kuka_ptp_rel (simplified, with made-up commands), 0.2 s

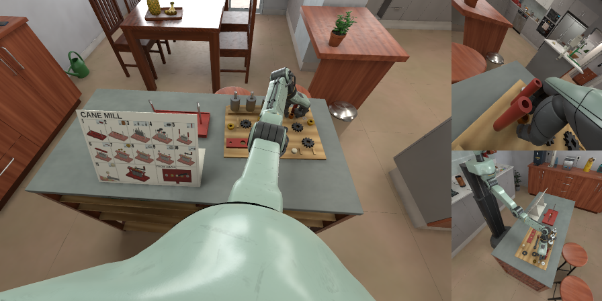R joints 6 58 35 -34 -79 69, 839 -190 33, 0 0 -100, 29 -96 0, 33, tips 19 30 148, 30 82 150, 8 82 150, -14 48 79. Torso joints 608. Base. Head 11 56. Camera 100 13 716, 55 11 -83, 19 -98 0

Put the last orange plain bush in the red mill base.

GRIP(29.6)
SET_thumb({thumb_x -0.2, thumb_y 3.0, thumb_z 0.0})
SET_index({index_x 0.0, index_y -2.1, index_z 0.0})
SET_middle({middle_x 0.0, middle_y -3.0, middle_z 0.0})
